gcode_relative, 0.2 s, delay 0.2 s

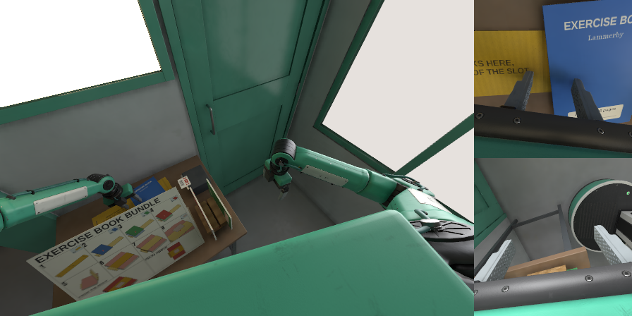R 430 -254 179, -1 0 -100, -98 -17 1, 110. L 586 389 25, 3 -12 -99, 27 -96 12, 54. Base. Head -15 50. Camera 130 -19 788, 61 -16 -77, -25 -97 0

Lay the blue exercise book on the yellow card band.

T2 G91 G1 X-4.3 Y6.0 Z-0.7 A1.9 B0.5 C0.0 S99.4
